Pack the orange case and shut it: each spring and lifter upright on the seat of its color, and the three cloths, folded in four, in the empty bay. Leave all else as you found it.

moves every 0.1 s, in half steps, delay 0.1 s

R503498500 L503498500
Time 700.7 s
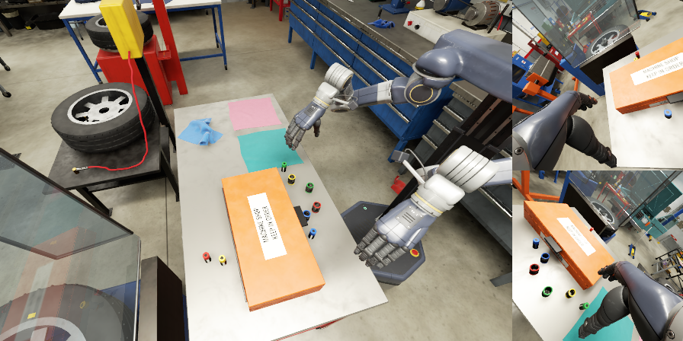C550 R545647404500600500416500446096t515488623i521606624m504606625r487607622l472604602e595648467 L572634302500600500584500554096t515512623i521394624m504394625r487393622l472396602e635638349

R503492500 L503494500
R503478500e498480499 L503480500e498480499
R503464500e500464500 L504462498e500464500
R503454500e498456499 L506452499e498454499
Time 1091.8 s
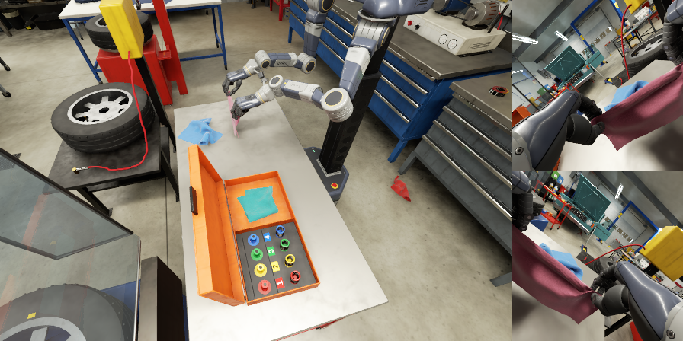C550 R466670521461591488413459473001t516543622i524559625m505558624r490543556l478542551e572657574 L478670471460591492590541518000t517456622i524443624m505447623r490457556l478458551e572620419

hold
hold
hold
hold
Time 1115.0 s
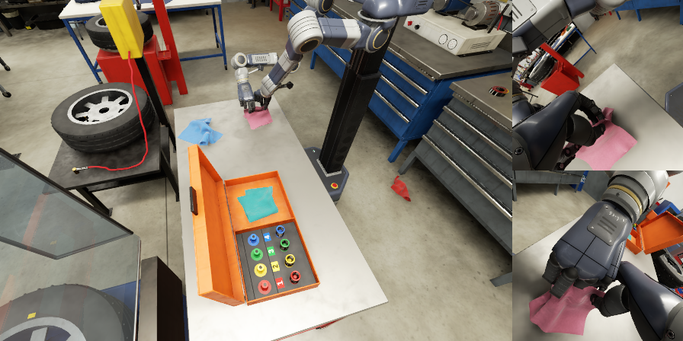C550 R493683502504600500525499403001t516541623i524556624m506557624r489543556l478542551e548648559 L511682507495600501524502403002t517459623i523441625m506443624r490457556l478459551e540569442

R502492501
hold
R502498501
hold
hold
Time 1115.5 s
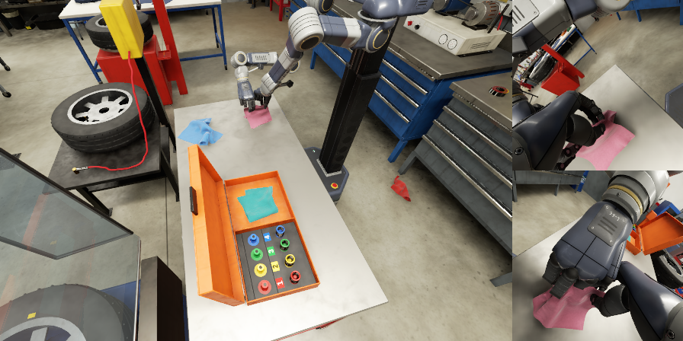C550 R493681502505600500525499403001t516541623i524556624m506557624r489543556l478542551e547648559 L511681507495600501524502403002t517459623i523441625m506443624r490457556l478459551e540567443

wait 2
Le502508491
Le505512484
Le506514482
L503498500e508518481
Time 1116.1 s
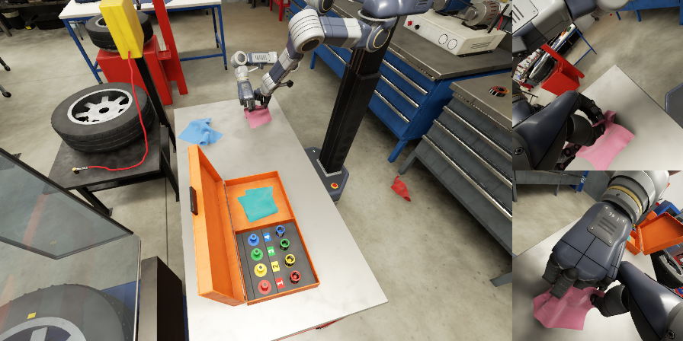C550 R493681503505600500525499403001t516541623i524556624m506557624r489543556l478542551e547648559 L511681507495600501524502403002t517459623i523441625m506443624r490457556l478459551e540569441

Le509518479
Le509520479
Le507518485
Le508520483
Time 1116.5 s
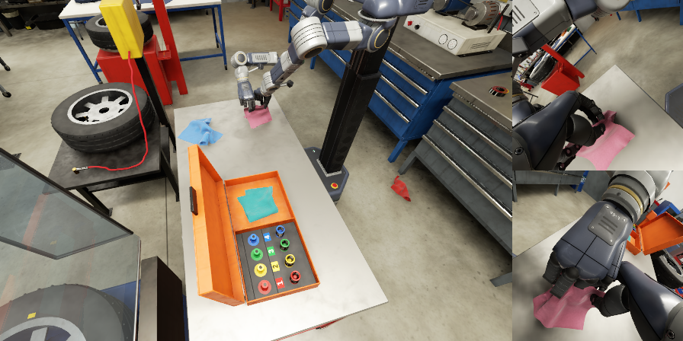C550 R493681502505600500525499403001t516541623i524556624m506557624r489543556l478542551e547648559 L512681507495600501524502403002t517459623i523441625m506443624r490457556l478459551e542572436

Le509522482
Le512524479
L502500501e511528483
Re497498498 Le513530480
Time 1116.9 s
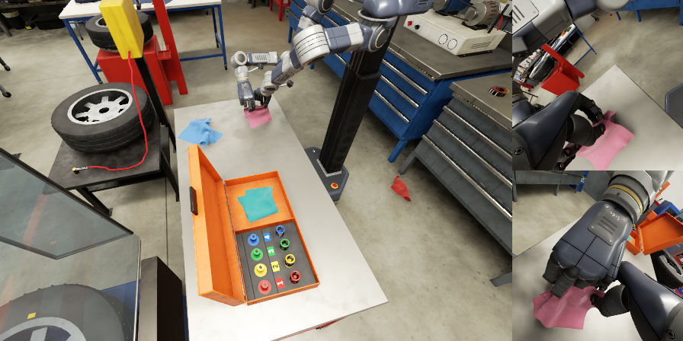C550 R493681502505600500525499403001t516541623i524556624m506557624r489543556l478542551e547648559 L511681507495600501524502403002t517459623i523441625m506443624r490457556l478459551e544576432

Le514534478
Re498494499 Le518538476
R503500500 L504498501e523544474
R500484500 L503484500e514520485
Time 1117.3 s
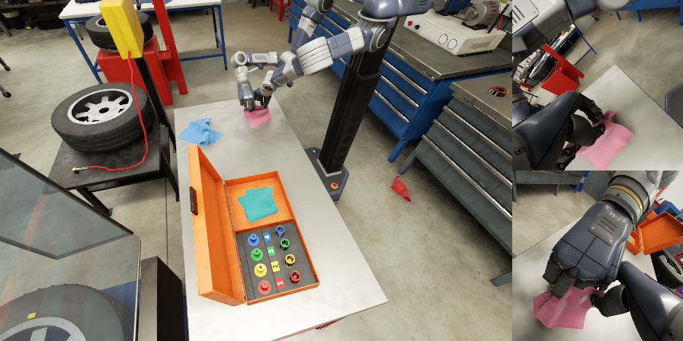C550 R493682502505600500525499403001t516541623i524556624m506557624r489543556l478542551e547648559 L511681507495600501524502403002t517459623i523441625m506443624r490457556l478459551e547583428

R502468501 L502470501e506488492
R502452501e494500498 L502454501e504468495
R502440501498500499500e482492491 L502440501e507458495
R502436501e481486488 L502436501e509456495
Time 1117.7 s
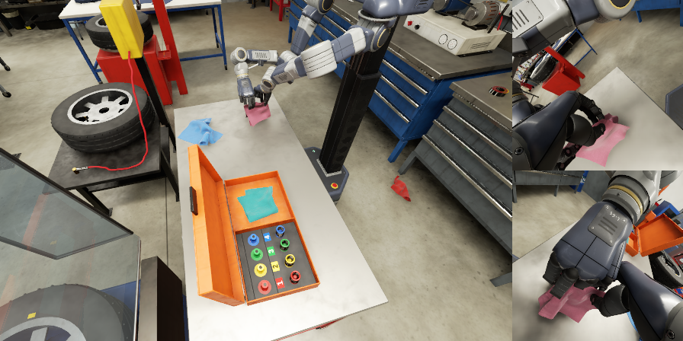C550 R493675502504600500525499403001t516541623i524556624m506557624r489543556l478542551e546647558 L511675507495600501524502403002t517459623i523441625m506443624r490457556l478459551e550581425

R502438501 L503438502e511460493
R503444500 L503444502e511468493
R502452501 L503454500e511472496
R502464501 L503466500e508484496
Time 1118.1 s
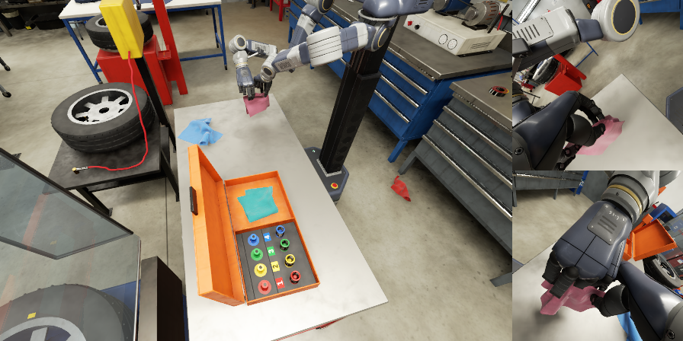C550 R493662502505600499525498403001t516541623i524556624m506557624r489543556l478542551e543644556 L511662507495600501524502403002t517459623i523441625m506443624r490457556l478459551e552571424

R502474501 L502476501e507492495
R502486501 L500486503e501496498
L503496502e499500502
Le499502502
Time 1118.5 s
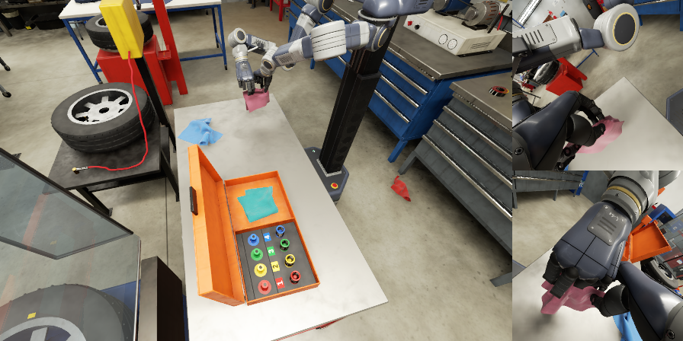C550 R493657502505600499525498403001t516541623i524556624m506557624r489543556l478542551e541643555 L511656507495600501524502403002t517459623i523441625m506443624r490457556l478459551e553568423

hold
hold
hold
hold
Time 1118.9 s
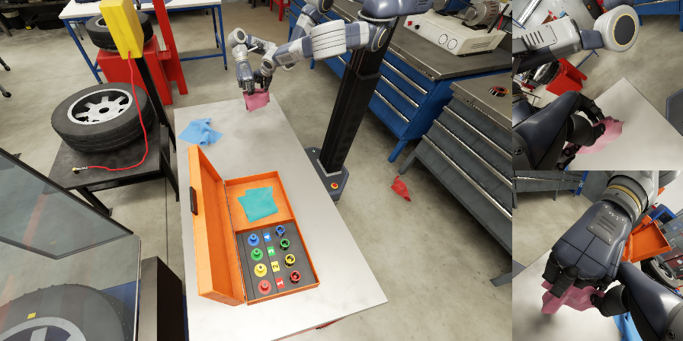C550 R493657502505600499525498403001t516541623i524556624m506557624r489543556l478542551e541643555 L511656507495600501524502403002t517459623i523441625m506443624r490457556l478459551e553568423

hold
hold
hold
hold
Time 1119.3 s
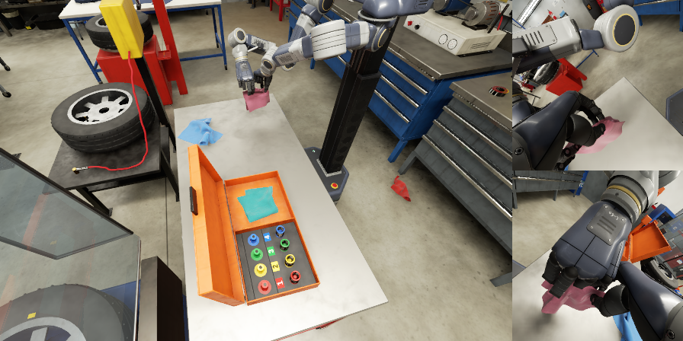C550 R493657502505600499525498403001t516541623i524556624m506557624r489543556l478542551e541643555 L511656507495600501524502403002t517459623i523441625m506443624r490457556l478459551e553568423

hold
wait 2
B501503500
B503510500
B505519500
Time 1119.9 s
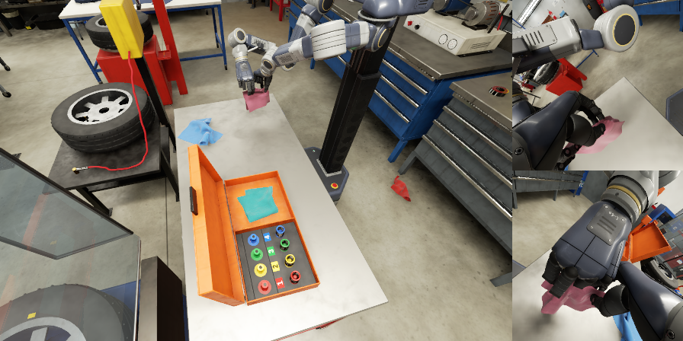C550 R493657502505600499525498403001t516541623i524556624m506557624r489543556l478542551e541643554 L511656507495600501524502403002t517459623i523441625m506443624r490457556l478459551e553568423

L502500494500498500500 B508529500
B510537500
B513544499
B514550499
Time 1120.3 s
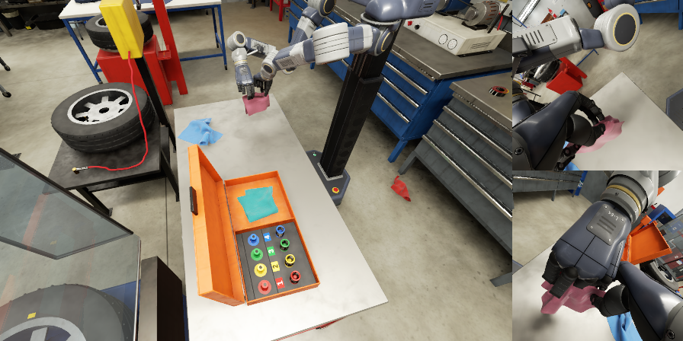C550 R493657490505600499525498403001t516541623i524556624m506557624r489543556l478542551e540643542 L511656495496600500525501403002t517459623i523441625m506443624r490457556l478459551e553567411

B516556500
B517560500
B518562499
B518564499
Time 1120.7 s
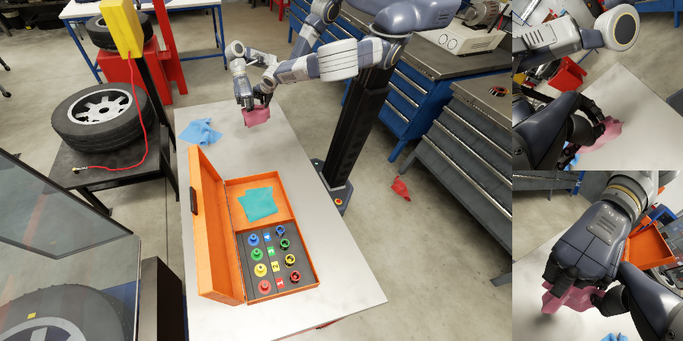C550 R492657466505600499525498403001t516541623i524556624m506557624r489543556l478542551e540643518 L510656470495600500525501403002t517459623i523441625m506443624r490457556l478459551e552567387

R503498500 B518564500
B517563500
B517560500
B516556499
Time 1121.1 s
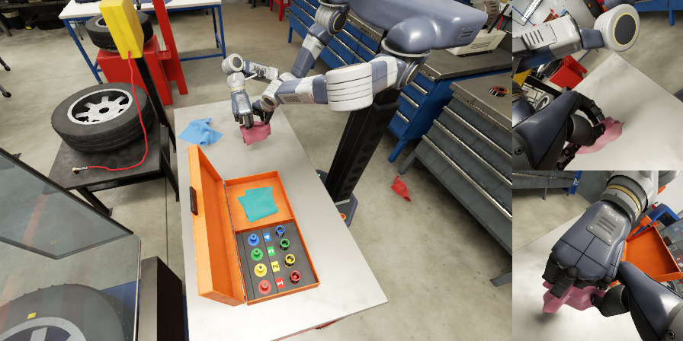C550 R491657436505600499524498403001t516541623i524556624m506557624r489543556l478542551e539643489 L510656441495600501525502403002t517459623i523441625m506443624r490457556l478459551e551567358

B515551499
B513546500
B511539500
B508530500
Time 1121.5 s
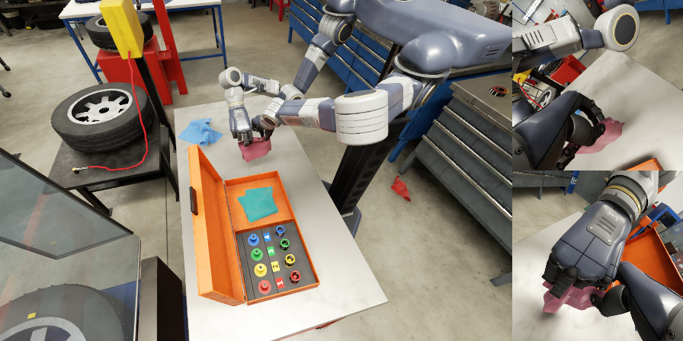C550 R490657412505600499524498403001t516541623i524556624m506557624r489543556l478542551e538643465 L509656417495600501525502403002t517459623i523441625m506443624r490457556l478459551e550567334

B506521500
B503513500
hold
hold
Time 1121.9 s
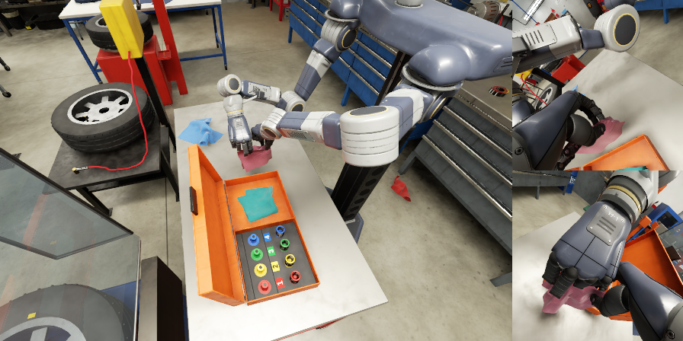C550 R490657402505600499524498403001t516541623i524556624m506557624r489543556l478542551e538643454 L509656406495600501525502403002t517459623i523441625m506443624r490457556l478459551e550567324

L502498504
hold
hold
hold
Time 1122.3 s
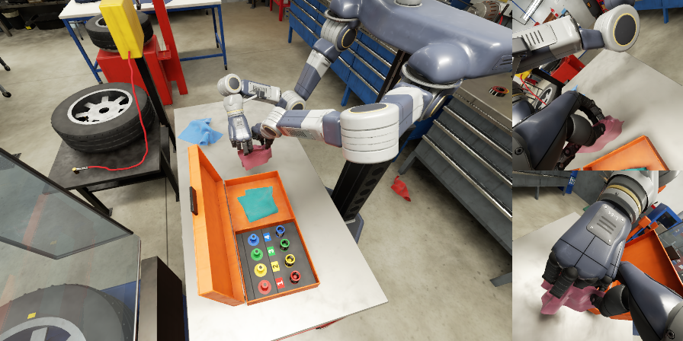C550 R491657403505600499524498403001t516541623i524556624m506557624r489543556l478542551e538643454 L509656407495600500524502403002t517459623i523441625m506443624r490457556l478459551e550567323

hold
hold
R498508503 L499508504
R492518504502500501500 L492518504
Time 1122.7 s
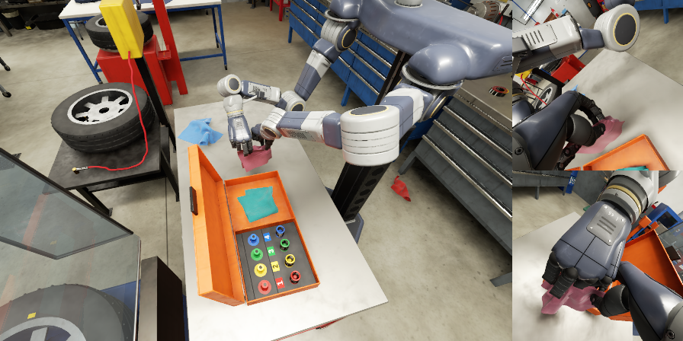C550 R490657402505600499524498403001t516541623i524556624m506557624r489543556l478542551e538643454 L509656406495600501525502403002t517459623i523441625m506443624r490457556l478459551e550567323

R486528502504500501500 L486528502
R486536499506500502500 L484536500
R488540496508500503500 L488540499504500501500
R494540495508500503500 L494540495508500503500
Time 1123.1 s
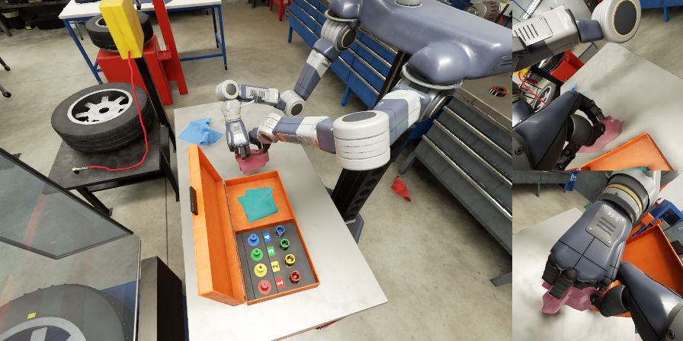C550 R487663402504600502524501403001t516541623i524556624m506557624r489543556l478542551e538643455 L506662407496600501525502403002t517459623i523441625m506443624r490457556l478459551e548572324

R501538488510500503500 L500538487509498505500
R509534479512500504500 L508534481510500503500
R512524469509500505500 L511526470510500503500
R512514461508500503500 L511516463509500502500
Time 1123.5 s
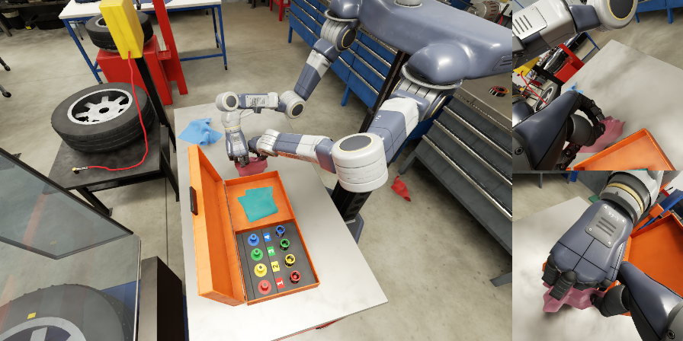C550 R487671399502599510524509403001t516541623i524556624m506557624r489543556l478542551e539643454 L505671404494600507525509403002t517459623i523441625m506443624r490457556l478459551e552585320

R512508459508500503500 L512510459509500502500
R512506459509500502500 L513508457508500503500
R512508459509500502500 L515506458508500503500
R512506459508500503500 L514508460507500501500
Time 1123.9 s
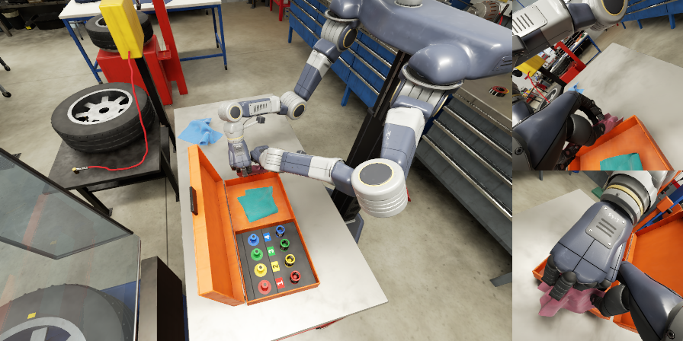C550 R489674391501599516524516404001t516541623i524556624m506557624r489543556l478542551e538641450 L507674395492599514525516404002t517459623i523441625m506443624r490457556l478459551e563594312

R514506460508500503500 L512508459507500501500
R514508460508500503500 L511508460509500502500i498512496
R513506464506500502500 L511508466509500502500
R509504472504500501500 L511506470506500502500
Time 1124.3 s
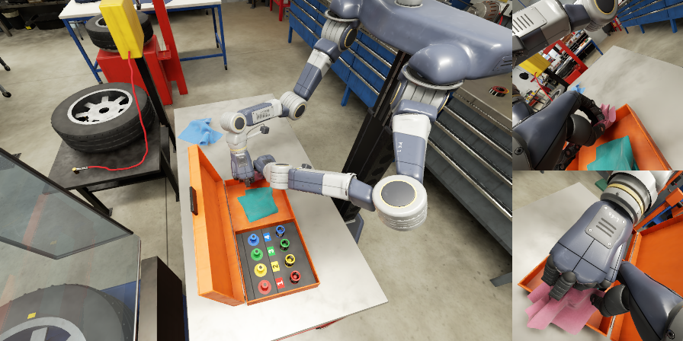C550 R491676381499597523524522406001t516541623i524556624m506557624r489543556l478542551e537637444 L510676386490597520524522406002t517459623i523441625m506443624r490457556l478459551e574601308

R506504479503500502500 L507504478
R505504487503500502500 L505502487503500500500
L504500495
hold
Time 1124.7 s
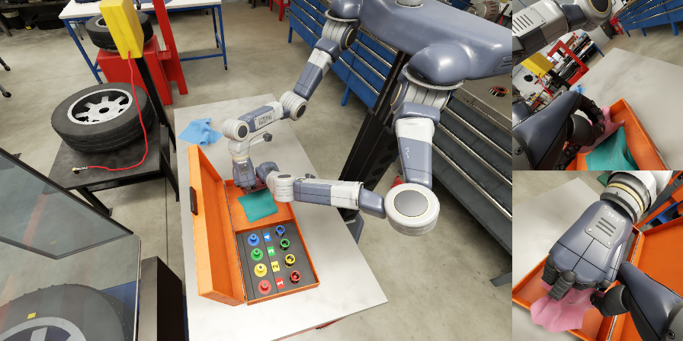C550 R493677376498596526524526406001t516541623i524556624m506557624r489543556l478542551e536634441 L511677381490597524524526406002t517459623i523441625m506443624r490457556l478459551e580605307

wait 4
L502498504
hold
hold
L500498503
hold
R503500500 L501500498e506512502
